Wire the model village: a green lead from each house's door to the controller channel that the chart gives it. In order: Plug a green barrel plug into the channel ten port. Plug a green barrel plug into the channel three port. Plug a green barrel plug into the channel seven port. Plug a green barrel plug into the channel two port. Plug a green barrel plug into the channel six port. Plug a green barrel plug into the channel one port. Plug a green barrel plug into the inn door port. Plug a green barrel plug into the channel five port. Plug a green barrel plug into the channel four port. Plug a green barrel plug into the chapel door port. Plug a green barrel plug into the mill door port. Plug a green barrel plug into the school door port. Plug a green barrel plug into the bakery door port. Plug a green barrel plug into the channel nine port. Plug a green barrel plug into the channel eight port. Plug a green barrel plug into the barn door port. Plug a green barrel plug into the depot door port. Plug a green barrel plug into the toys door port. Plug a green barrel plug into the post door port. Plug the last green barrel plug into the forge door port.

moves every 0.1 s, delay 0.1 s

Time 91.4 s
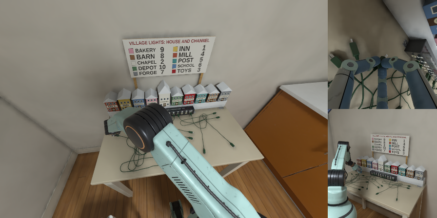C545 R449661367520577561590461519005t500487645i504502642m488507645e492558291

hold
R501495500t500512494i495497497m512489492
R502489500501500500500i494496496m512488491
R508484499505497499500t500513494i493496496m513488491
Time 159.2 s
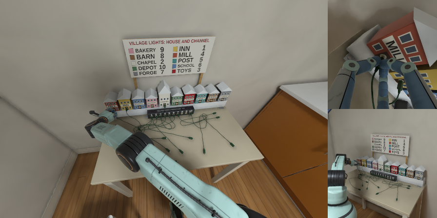C545 R405647389493541591585455526001t500488646i502502642m491508646e478591288

R500501510t499521487i491496494m521478480
R500501510t499521487i492496495
Rt499520488
R500502506t499520488
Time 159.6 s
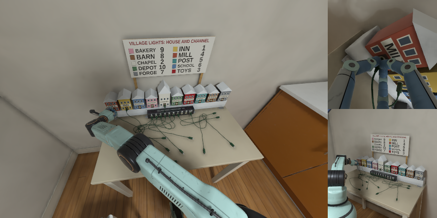C545 R405647391494541591585455526001t500489646i501502641m490508646e478593289

Rt500519489i487491489m523484483
hold
Rt500517490i488492490m521486485
R500501504t500508496i495496496m510493494
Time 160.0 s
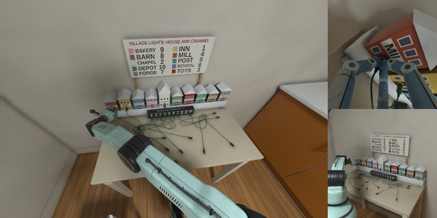C545 R405647391494541591585455526001t500489646i501502641m491508646e478594289

R500501500t500499500i501500500m500499500
R500501499t500497500i503501500m497500500
R500500498t500496500i504502501m496501500
Rt500493500i511506503m493501500
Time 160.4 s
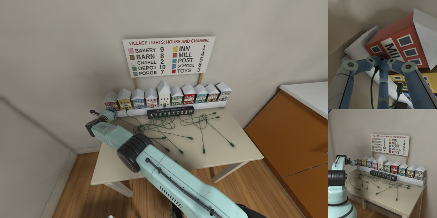C545 R405647390493541591585455526006t500486646i503503641m488510646e478592288

Ri512506504m493501500
R501498497i511505504
R502495493499499498500t500499501i507503503m499500501
R505491487497499497500
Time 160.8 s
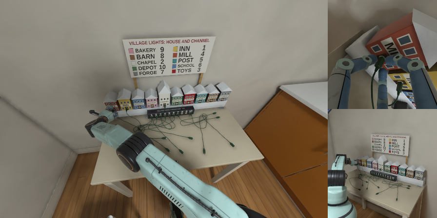C545 R406646388493541591585454527023t500480646i515509646m482511646e479588288

R509488481495500496500i502501501
R520485473493506498500
R532484465491514502500
R542486462490521504500
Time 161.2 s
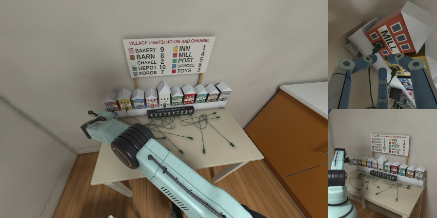C545 R414640377501549587586455524023t500480647i517509647m483510647e481569285

R548491465490526505500
R550497469492530505500
R551501472493532505500
R551504475494532504500
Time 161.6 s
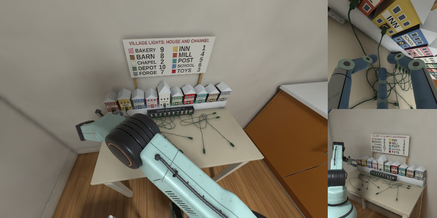C545 R437638362530560574593464491023t500480647i517509647m483510647e485557281

R551506478495532502500
R549509481496532500500
R548511482496533499500
R547514484496533498500
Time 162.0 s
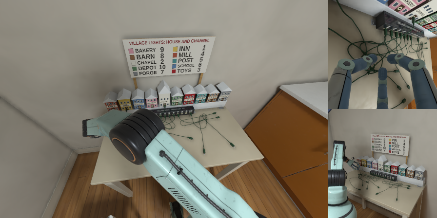C545 R459641353558564550580465452023t500480647i517509647m483510647e488556284

R545517486497532497500
R543520488497531496500
R541523489497530495500
R534524492497524495500
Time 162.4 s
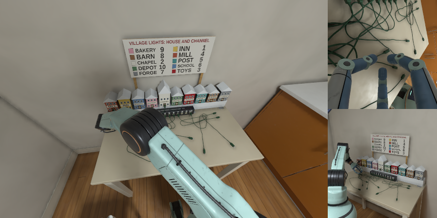C545 R478649346577562516550459423023t500480647i517509647m483510647e490564292

R527525494496517495500
R519522496497510496500
R511518499498505497500
R505510500
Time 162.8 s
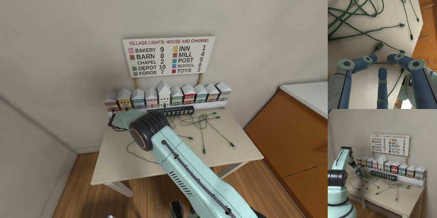C545 R487658344582558500533453418023t500480647i517509647m483510647e491573298

hold
hold
R512502502
R525505504500501500500
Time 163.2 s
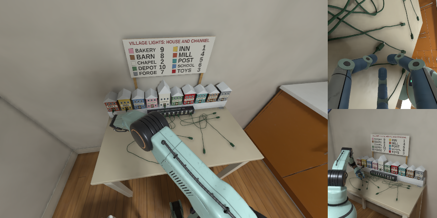C545 R490660344582557500533453418023t500480647i517509647m483510647e492573299

R527507505
R523510504
R516512502
R512514502500501500500
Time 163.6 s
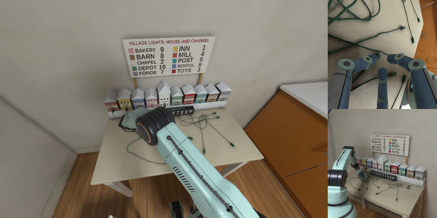C545 R500664346582557499532453418023t500480647i517509647m483510647e496571302

R507513501
R503509501
R501505500
hold
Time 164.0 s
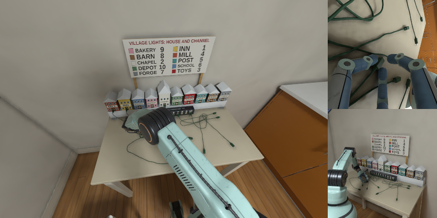C545 R502668346582557498531453417022t500482646i517509647m483510647e496573303

Rt500497501
hold
Rt500503501i496498500m505497500
hold
Rt500503501i495498500m505497500
Rt500504498i492496496m508495496
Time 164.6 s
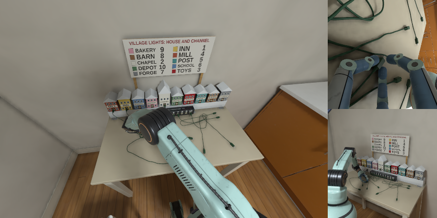C545 R502668346582557498531453417015t500486646i514508647m486509647e496573303

R500501500499500500500t500508496i487493493m513492492
Rt500508495m512492492
Rt500504498i498499499m504494497
Rt500503499i503501502m501494499
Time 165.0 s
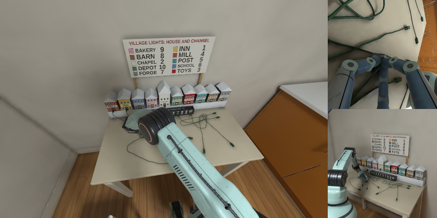C545 R502668346582557498531452418004t500487645i504503642m491509645e496573303

Rt500504498i502500501m503493497
Rt500503499i502501501m502493498
Rt500502499i502501501m501495498
hold
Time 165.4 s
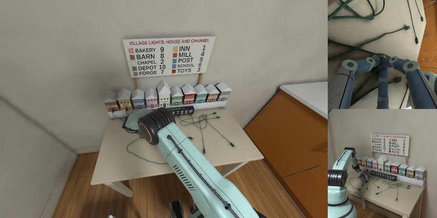C545 R502668346582557498531452418006t500487646i506503643m489508646e496573303

Ri502501501
R496499500
R490497499
R486493499t500504499i499500500m504495498
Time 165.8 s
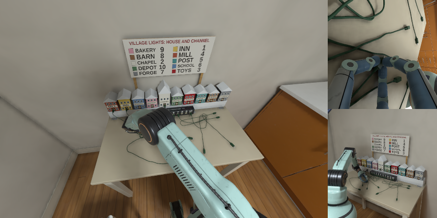C545 R500668346582557498531452418009t500486646i508504644m488508646e495574302

R484489500
R487486500i498499499m504494498
R491486499i499499499
R495491500t500503498i501500500m503495498
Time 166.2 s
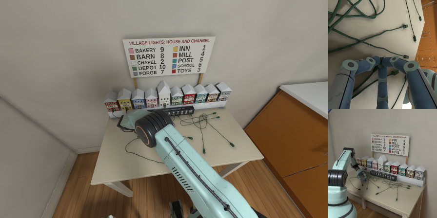C545 R495663346582557498531452418008t500487646i507504644m488507646e494573301

Rt500502499i502501501m502496499
hold
Rt500503499
R500498500t500504498i499500499m504495497
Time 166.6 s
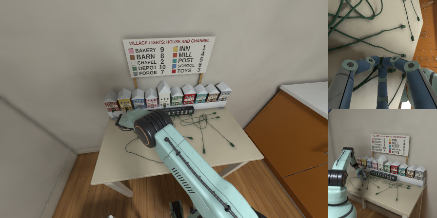C545 R494661346582557498531452418009t500486646i508505644m488507647e494573301

R499493500501499500500t500508496i495497497m508493495
R498487501502498501500t500509496i493496496m510492494
R495481503503493501500
R491477505505486500500m509490494
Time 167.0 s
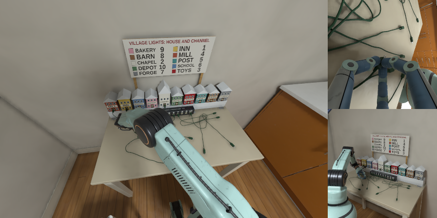C545 R493657346582558501534454418004t500488646i504502642m489508646e494568298

R488478506506479499500
R486481508506474498500t500510495i496498498m511488492
R485484510506473498500t500512493i494496496m513487490
R484487510505473499500t500514492i492495494m515485488
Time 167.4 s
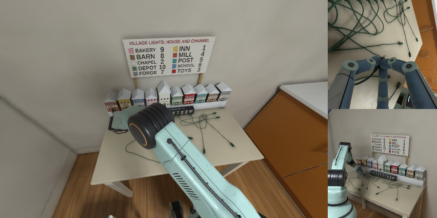C545 R488648351577555532559460430003t500488646i503502641m489508646e493556291

R483489511504472499500t500513493i493496496m514486490
R483490513503471499500t500514493i493496495m515485489
R482491515502472499500t500515492i491495494m517484487
R481492516502471499500t500517490i489493491m519482484
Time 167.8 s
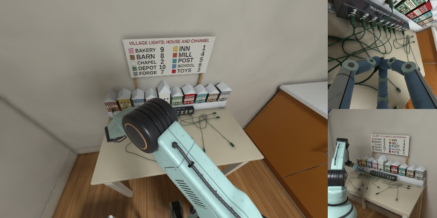C545 R480643357557551564582462458002t500488645i502501641m489508646e496547286

R480494518501471499500t500518489i488493490m520482483
R480495520500472499500i488493491
R479497524500472499500
R479500527500472499500
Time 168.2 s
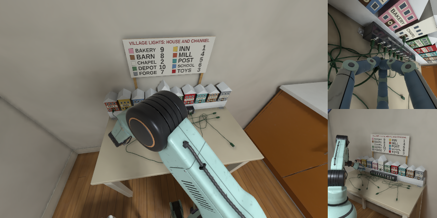C545 R470641366526550583592460495001t500488645i501501640m490507646e501542286

R479503531500473498500
R480505533500475497500
R483508531500482498500m520481483
R488511528500489499500
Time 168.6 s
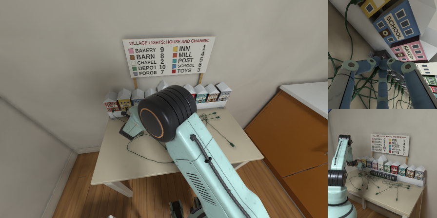C545 R459642380495550587585457529001t500488645i501500641m489507646e505544292

R493510522501495500500
R497508515501499501500
R499504508t500516491i492495494m516482487
R500501503501500501500t500513493i496497497m512484490
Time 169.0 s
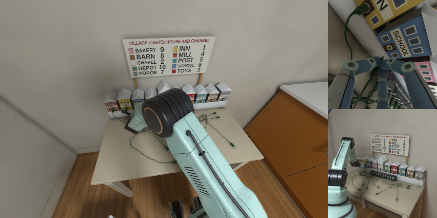C545 R456646388490549586583456535001t500488645i501500641m489507646e504549296

hold
hold
hold
hold
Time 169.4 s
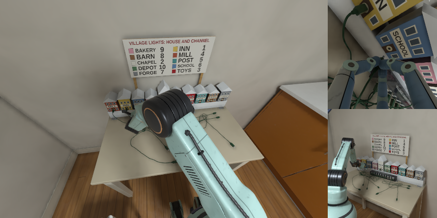C545 R456646388490549587583456534002t500488646i501500641m489507646e504549296

R500500501
R499499507
R498498513501501500500
R498498514
R498500512501501500500
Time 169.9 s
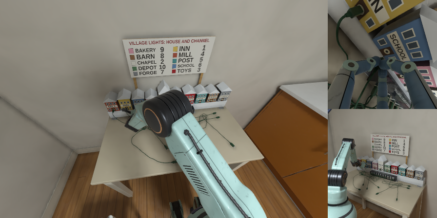C545 R456646392490548587584456533002t500488646i501500641m489507646e504551297

R499500509
R499499508t500514492i496498497m512483489
R499500507
R499501507
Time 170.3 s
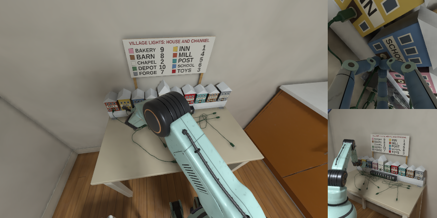C545 R455646396491548587584456532002t500488646i501500640m488507646e504553299

R499500508t500515492i496497497m514483489
R499501509t500517491i494496496m516482487
R499501510t500519489i492495494m519481485
R499501510t500520488i491495494m520481484
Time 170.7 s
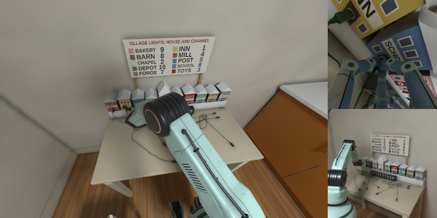C545 R455646398491548587584456533001t500487646i500500640m488505646e504554300

Rt500518490i489494492m525487483
hold
hold
hold
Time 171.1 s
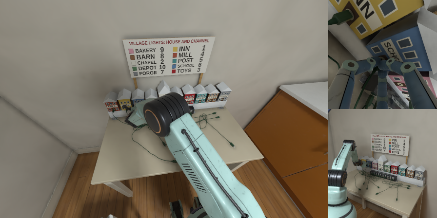C545 R454646398491548587584456533001t500488646i500500639m489507646e504555300

R501502505
R502502502
hold
R501502503
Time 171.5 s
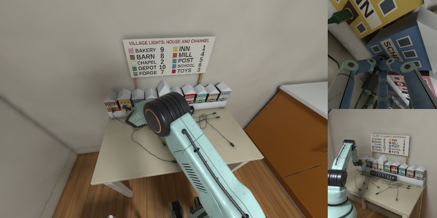C545 R455646397491548587584456533001t500488646i500500640m490507646e504554299

R501502505
R501502507
R500502508
R500503509
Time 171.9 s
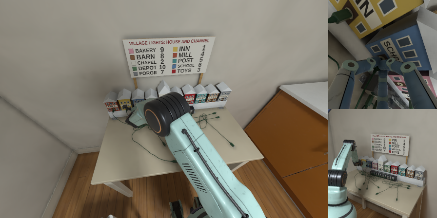C545 R455646398491548587584456533001t500488645i500500640m490507645e504554300

R500503509
hold
hold
hold
R500501503t500513493i492496494m517489489
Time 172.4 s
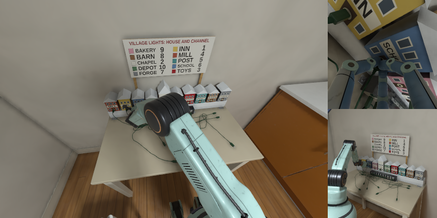C545 R455646399491548587584456533001t500488645i500500640m490507645e504555300

R500501500t500504498i498499498m505497497
R500500499t500499500i501501500m499500500
R500500499t500496500i503501500m497501500
R500500499t500495500i505502501m496502500
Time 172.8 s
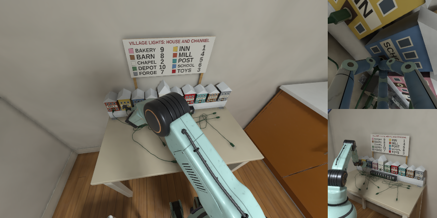C545 R455646398491547588584456532004t500486646i501501640m488509646e504554299

R500499498
R501495493500499500500i505503501m498501500
R503490486498497498500i508505503m498500500
R507487478496492494500t500499501i509506505
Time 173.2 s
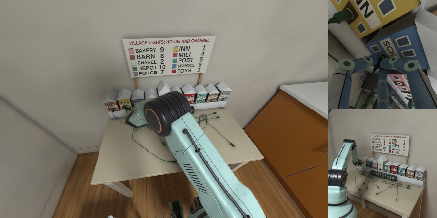C545 R456644395490549587582455535013t500482646i507504641m485510646e505551298

R510485474494485489500t500498501i508505505m498500501
R512487476492479485500i506504504
R513489479492475483500
R513492482493473483500
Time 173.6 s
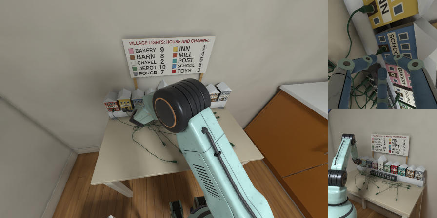C545 R460638384477560577558445560022t500480647i516509646m483510647e515537292

R513494483494472483500i501501500
R513496484494471483500
R513496485495470484500i501500500
R513497486496470485500i501500500
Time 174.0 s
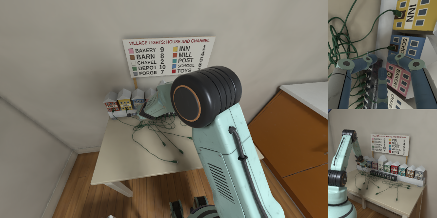C545 R464636377465573559513441580023t500480647i517510647m483510647e524530290

R514499486497470485500
R513499487497469486500
R513499488497469487500
R513501489497469488500
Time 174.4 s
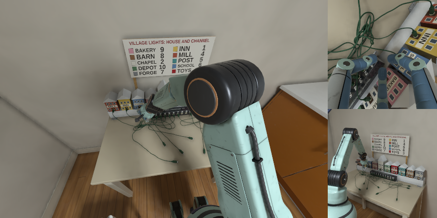C545 R470636370459583538464447577024t500480647i517510647m483510647e529527289

R512502489498469489500
R512502489498468489500
R511501490497469490500
R511502491497469491500
